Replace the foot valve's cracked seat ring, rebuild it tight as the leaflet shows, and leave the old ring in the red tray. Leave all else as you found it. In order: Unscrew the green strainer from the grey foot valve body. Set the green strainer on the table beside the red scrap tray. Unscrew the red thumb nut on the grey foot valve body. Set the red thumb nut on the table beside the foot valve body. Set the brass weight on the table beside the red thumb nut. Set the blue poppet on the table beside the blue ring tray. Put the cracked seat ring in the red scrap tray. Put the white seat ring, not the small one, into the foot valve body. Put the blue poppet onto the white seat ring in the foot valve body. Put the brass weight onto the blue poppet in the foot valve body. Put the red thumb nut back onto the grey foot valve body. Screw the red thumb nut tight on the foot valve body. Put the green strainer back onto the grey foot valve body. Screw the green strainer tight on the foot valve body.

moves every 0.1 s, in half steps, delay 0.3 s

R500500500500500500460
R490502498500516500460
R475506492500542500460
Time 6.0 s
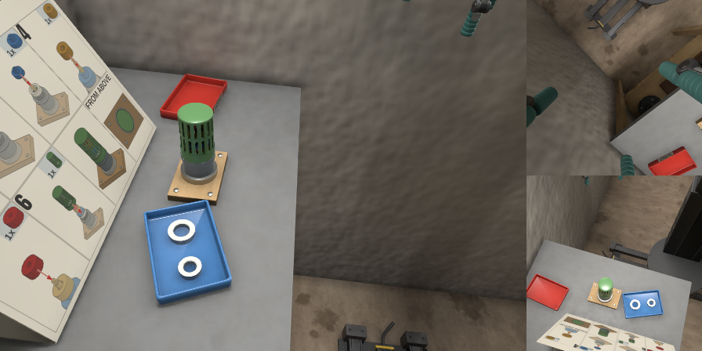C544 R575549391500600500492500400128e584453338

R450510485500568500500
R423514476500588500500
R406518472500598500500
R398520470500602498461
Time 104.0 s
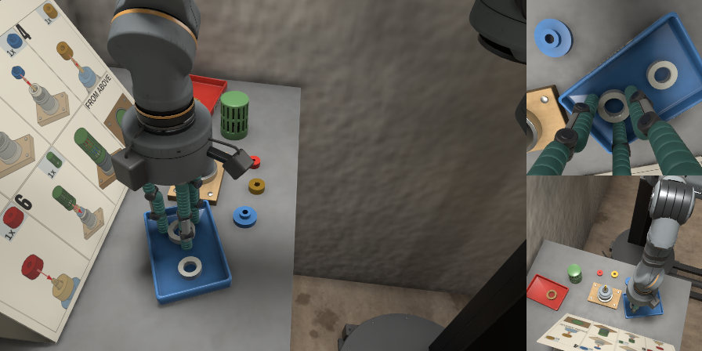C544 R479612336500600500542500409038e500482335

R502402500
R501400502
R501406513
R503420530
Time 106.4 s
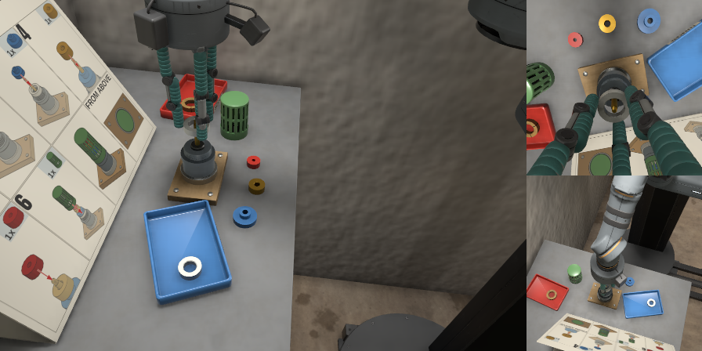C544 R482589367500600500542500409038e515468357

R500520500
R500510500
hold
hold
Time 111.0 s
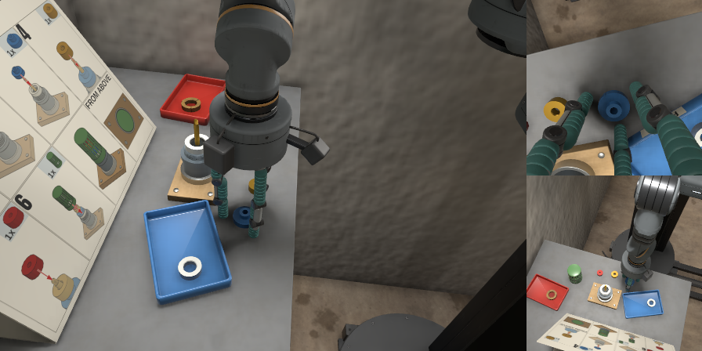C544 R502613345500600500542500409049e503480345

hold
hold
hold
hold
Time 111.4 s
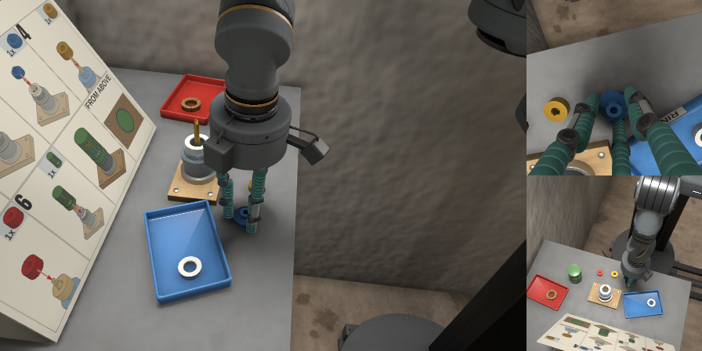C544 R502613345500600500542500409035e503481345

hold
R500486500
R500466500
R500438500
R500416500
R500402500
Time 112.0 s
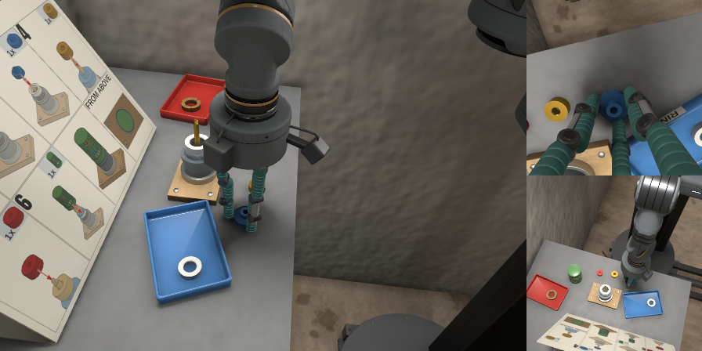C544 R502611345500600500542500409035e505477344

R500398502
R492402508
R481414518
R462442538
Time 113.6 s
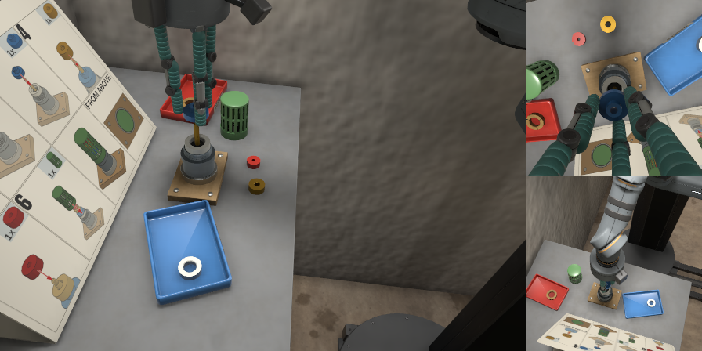C544 R482580367500600500542500409035e519463356

R500516500
R500518500
R500518500
R500528500
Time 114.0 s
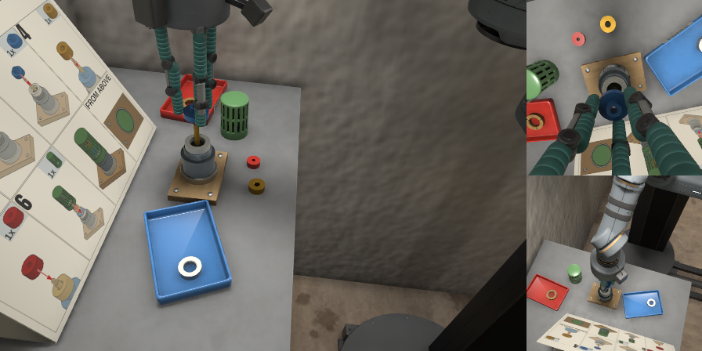C544 R482581367500600500542500409035e519463356

R500536500
R502534500
R502528500
R502522500
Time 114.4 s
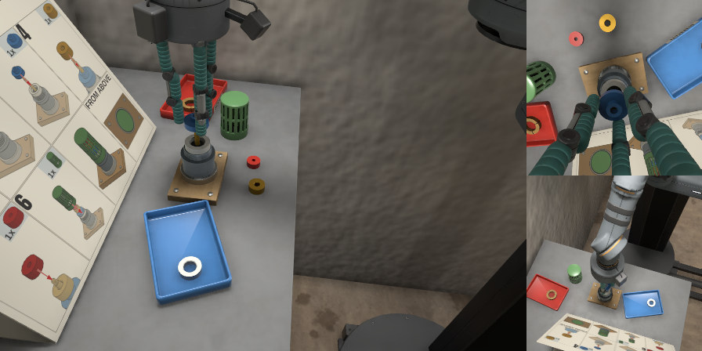C544 R482586367499600500542500409035e516467357

R502516500
R502510500
hold
hold
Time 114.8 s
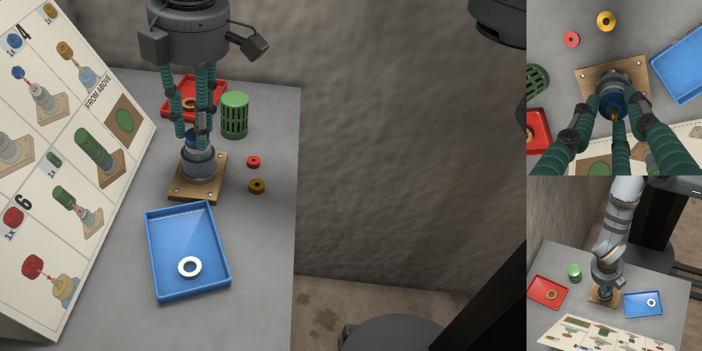C544 R482592367500600500542500409035e513470358

R502502500500500500508
R502500500500500500513
hold
hold
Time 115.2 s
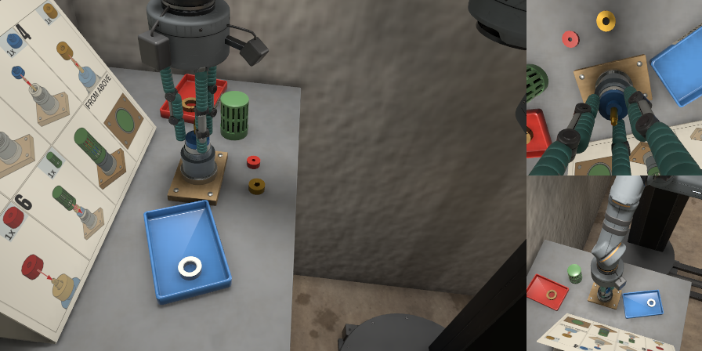C544 R482593367500600500542500409035e513470358

R498500500
R498498500
R500484500
R500464500500500500494
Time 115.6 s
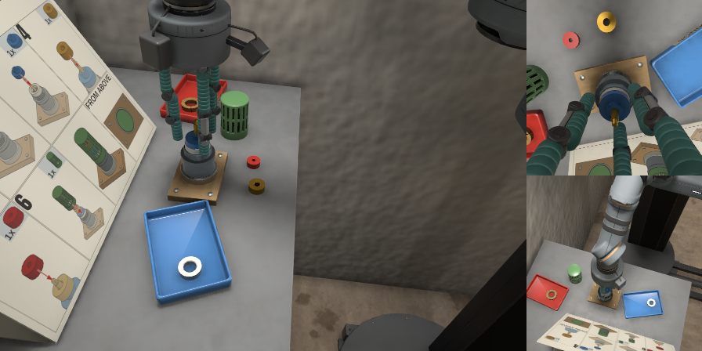C544 R482593367500600500542500409048e513470358

R500440500
R502426499
R519436497
R539458493
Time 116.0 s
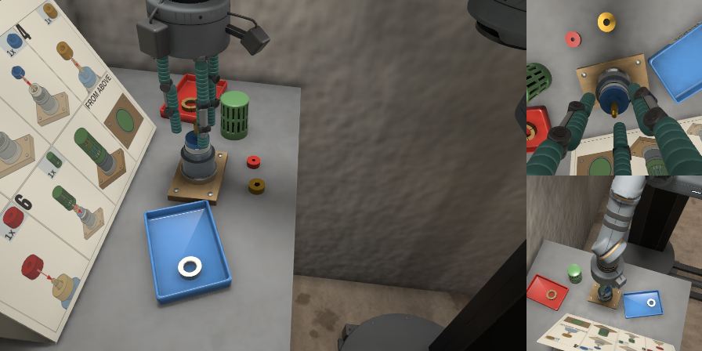C544 R482585367499600500542500409043e517465356

R569480489
R591496484
R589514483
R574534486
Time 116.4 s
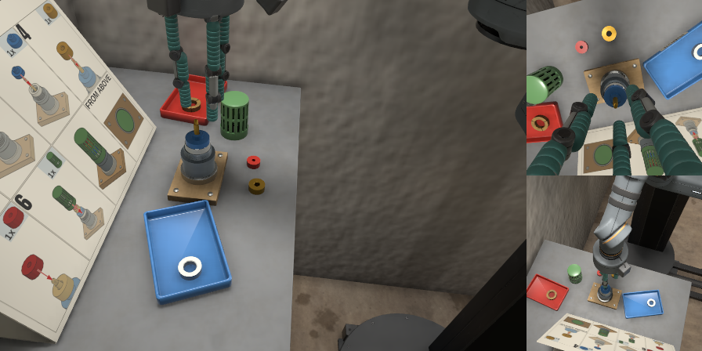C544 R490575365499600500542501409042e527456354

R543564492
R519588497
R506590500
R502580499
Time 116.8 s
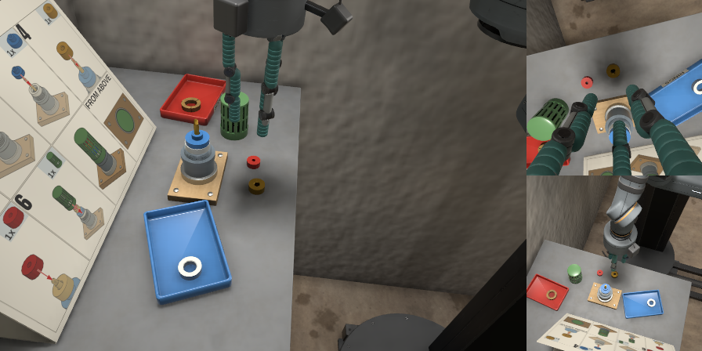C544 R506583362499600500542501409042e529455355

R500556500
R500534500e479532511
R500516500e494516507
Re501504502
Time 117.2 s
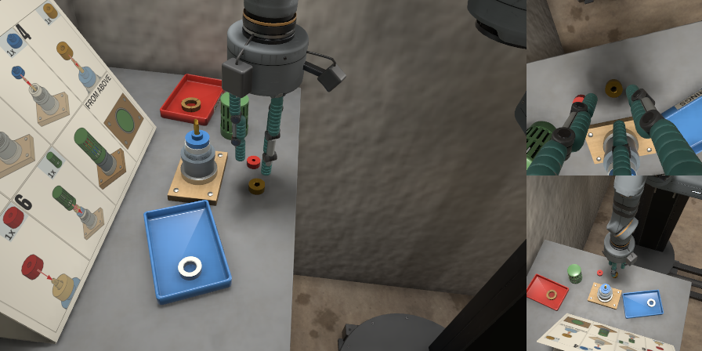C544 R507600362500600500542500409042e515468359

hold
hold
R500516500
R500532500
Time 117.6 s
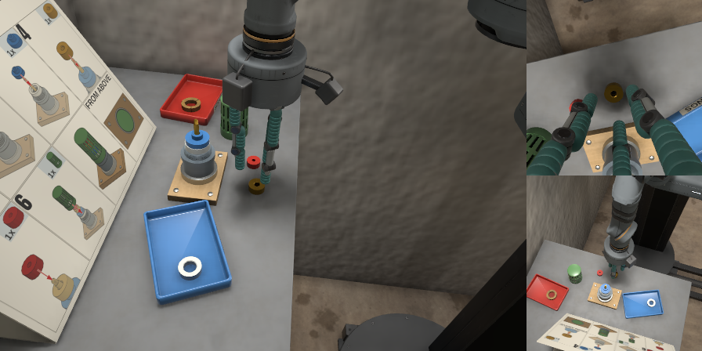C544 R507602362500600500542500409042e514470359

R500542500
R500544500500500500500
R500536500
R500522500
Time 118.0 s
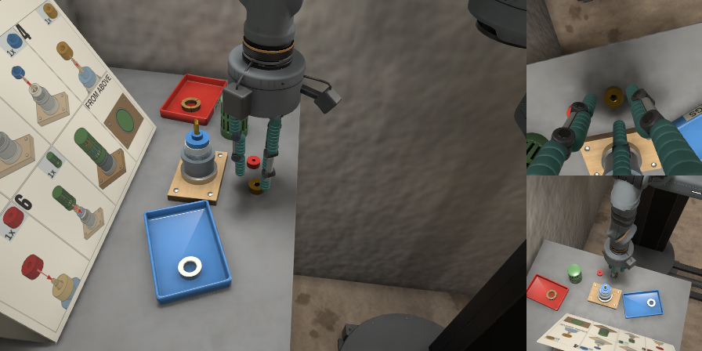C544 R507608362500600500542500409042e510475360

R500508500
R500502500
hold
R500500500500500500474
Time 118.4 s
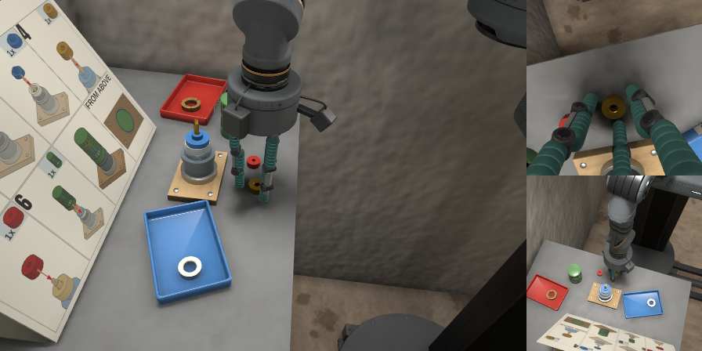C544 R507613362500600500542500409042e507481361

hold
hold
hold
hold
hold
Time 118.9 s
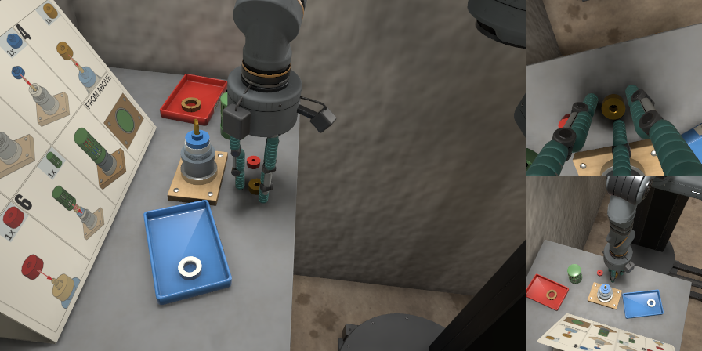C544 R507613362500600500542500409035e507481361

hold
hold
hold
hold
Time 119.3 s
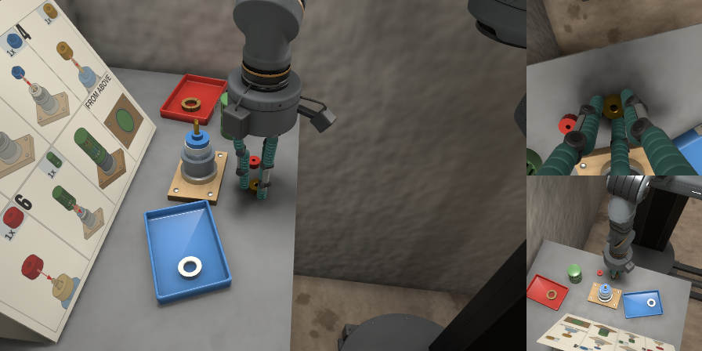C544 R507613362500600500542500409026e507481361

R500482500
R500460500
R500430500
R500406502
R500390500
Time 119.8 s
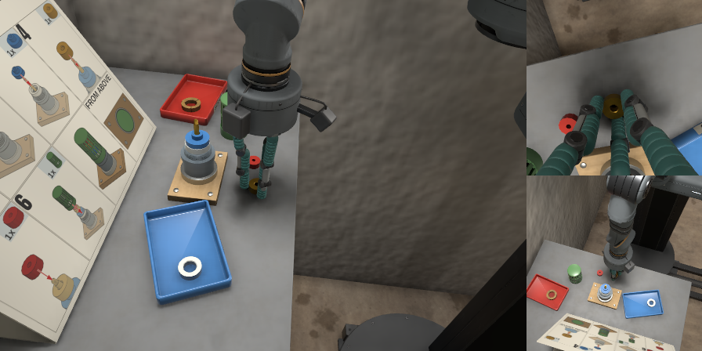C544 R506610362500600500542500409026e510476360

R498390501
R481402503
R457426508
R425454512
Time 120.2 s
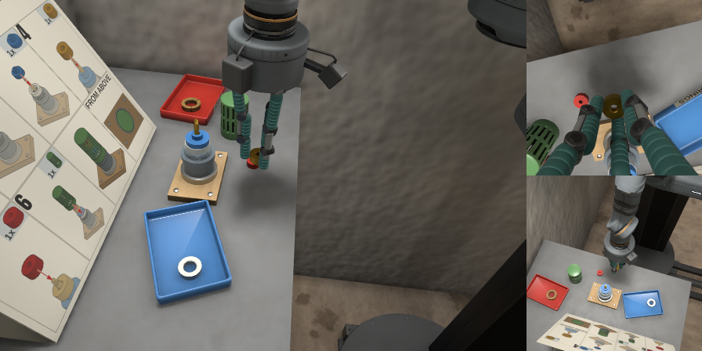C544 R506590362499600500542500409026e526458356

R403482517
R407502516
R429510513
R459518508
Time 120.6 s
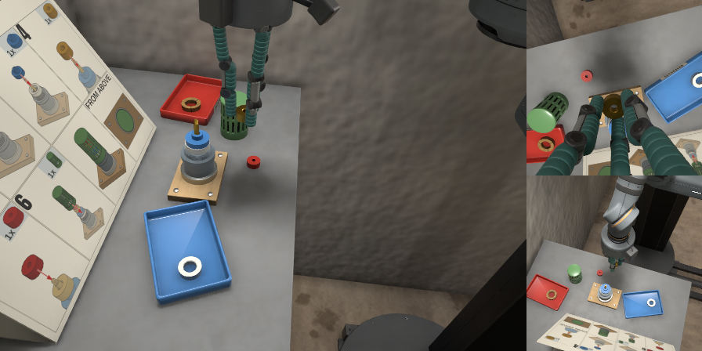C544 R495576364500600500542500409026e528457355

R483522504
R494516500
hold
hold
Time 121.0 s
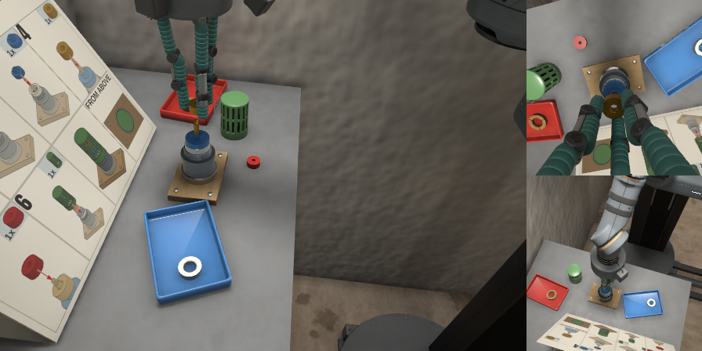C544 R482579367501600500542500409026e520463356

hold
R502508500
R502516500
R500520500
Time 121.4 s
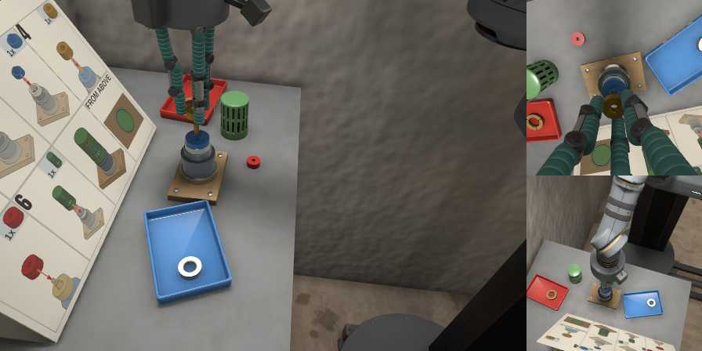C544 R482580367500600500542500409026e520463356

R500520500
R500522500
R500524500
R502522500
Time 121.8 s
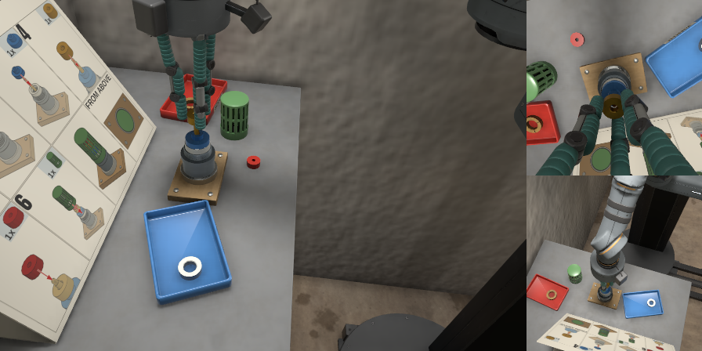C544 R482583367500600500542500409026e518465357

R502516500
R502508500
hold
hold
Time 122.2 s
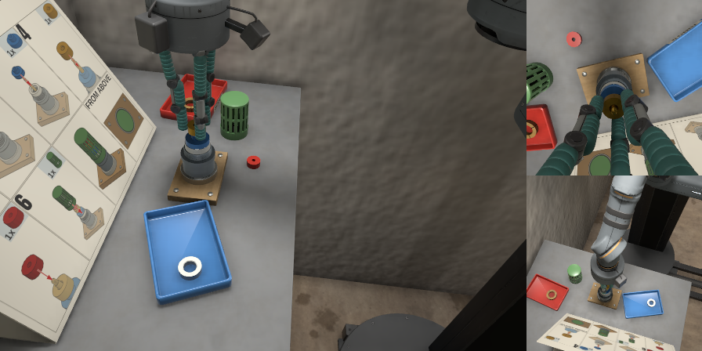C544 R482588367500600500542500409026e516468357

R502502500500500500508
R502502500500500500512
hold
hold
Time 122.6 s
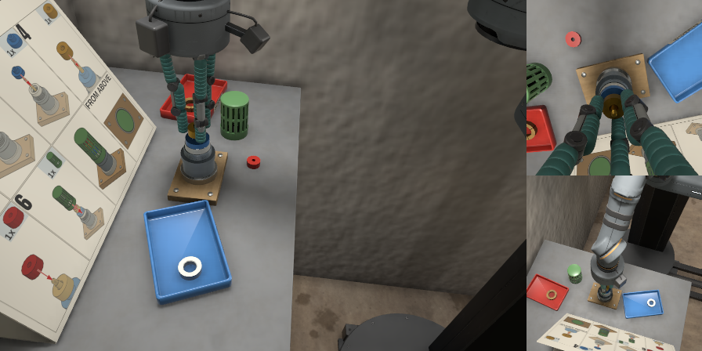C544 R482588367499600500542500409026e516468357

R498498500
R498496500
R500490500
R500482500
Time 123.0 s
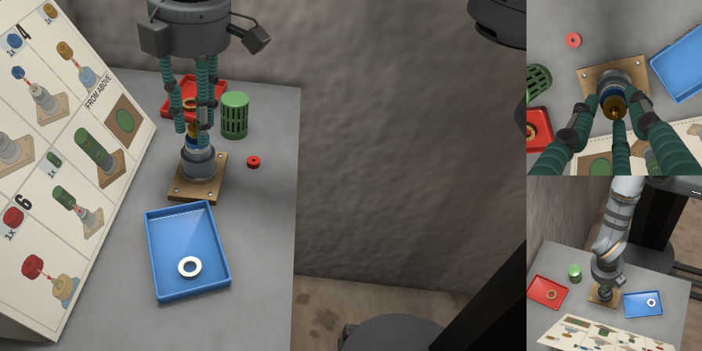C544 R482589367500600500542500409038e516468357

R500468500
R500456500500496500500
R503452503500474500500
R511458505500450498500
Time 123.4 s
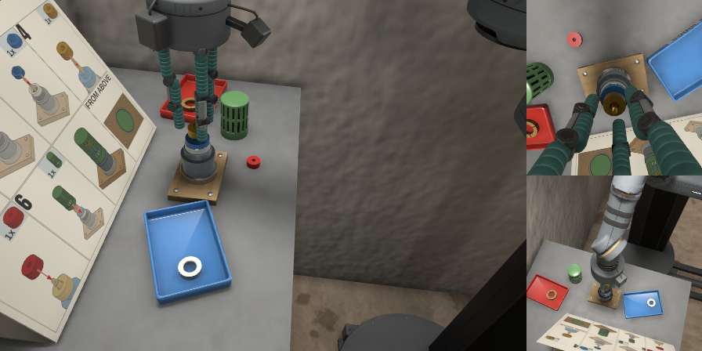C544 R482585367500600500542500409038e518465357

R524472512500424498500
R539486518500408500500
R553496526498400500500
R562500530500398500500
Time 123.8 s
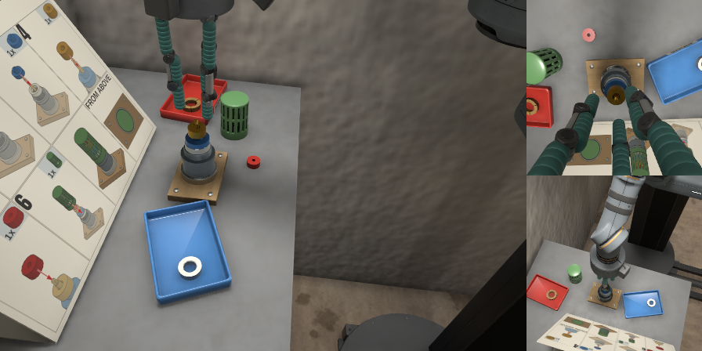C544 R485576368500600500570500429038e524460357

R562504530500398498500
R559510527500402498500
R544526521500424498500
R531542516500450498500
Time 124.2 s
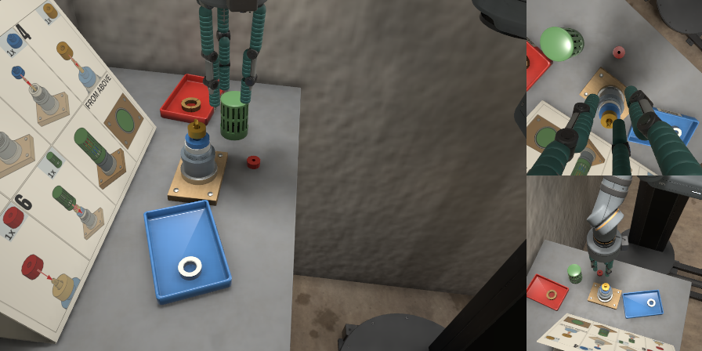C544 R497576374499600500600501497038e533456363

R515558508500474500500
R506568501
R502566499
R500560500
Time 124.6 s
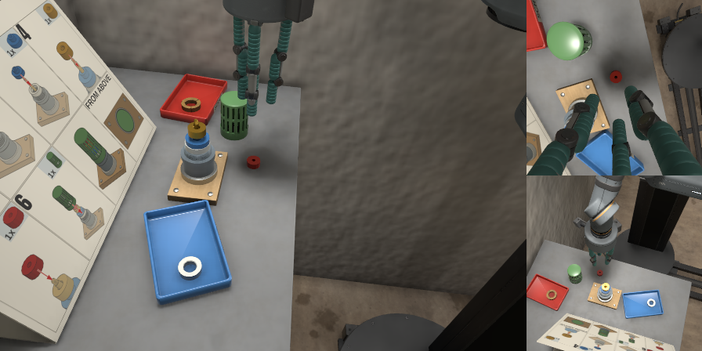C544 R505584377500600500593500537038e532459368

R500552500
R500540500500500500500
R500528500
R500518500
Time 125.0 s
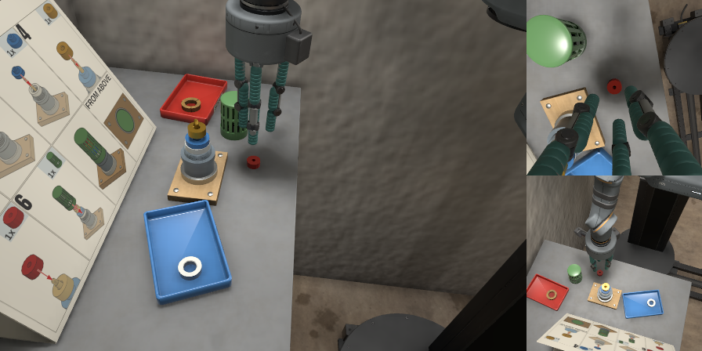C544 R505598377500600500593500538038e523468371

hold
hold
hold
R500500500
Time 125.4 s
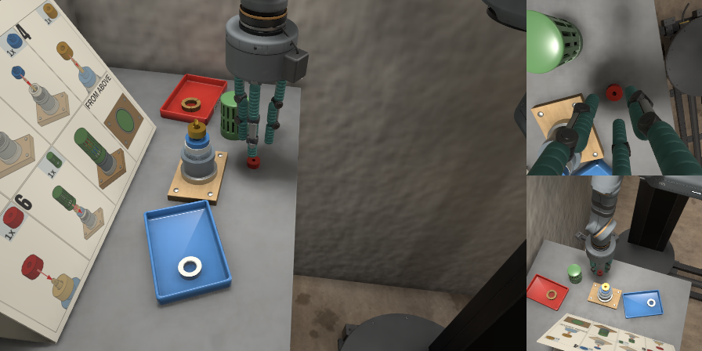C544 R505602377500600500593500538038e520472372

R500504500
R500516500
R500530500
R500540502
R500544500
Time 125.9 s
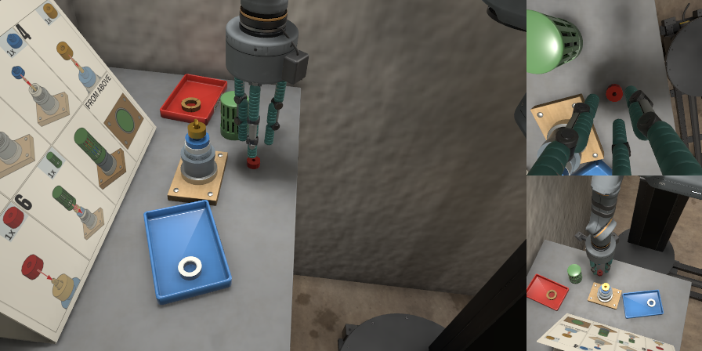C544 R505603377500600500593500538038e520473372

R500534500
R498520500
R500508500
R500504500
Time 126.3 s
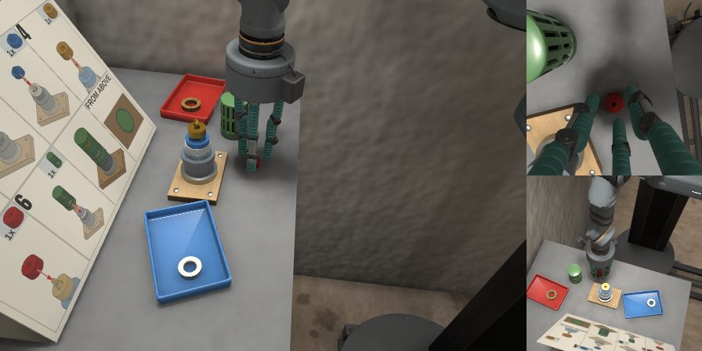C544 R505612377500600500593500538038e515480373

hold
R500500500500500500475
hold
hold
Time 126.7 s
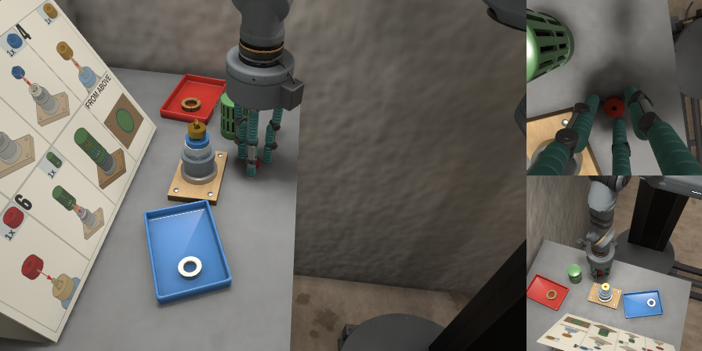C544 R505613377500600500593500538038e515482373

hold
hold
hold
hold
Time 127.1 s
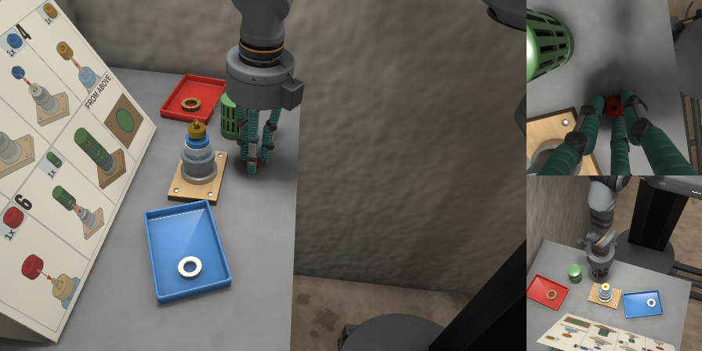C544 R505613377500600500593500538024e515482373

hold
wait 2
R500482500
R500460500
R500430500
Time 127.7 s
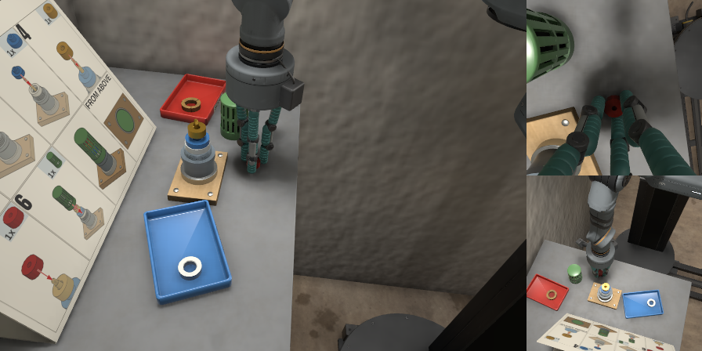C544 R505613377500600500593500538023e515482373

R500406500
R500392500500490500500
R496390499499480498500
R482402491499470498500
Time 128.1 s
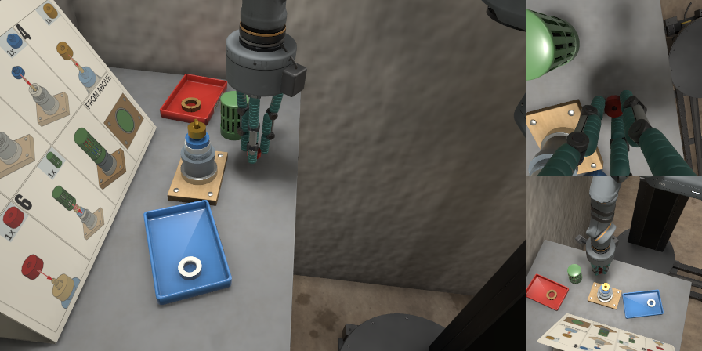C544 R505602377499600500593500538023e522469371

R459424481500462498500
R432456466500458498500
R412482457500458500500
R417502460500460500500
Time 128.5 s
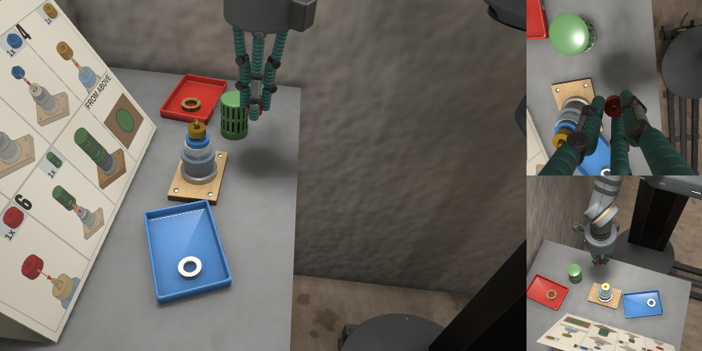C544 R502580376499600500585501553023e534457365

R436510469500462500500
R463518482500470502500
R484524492499480504500
R496516499500490502500
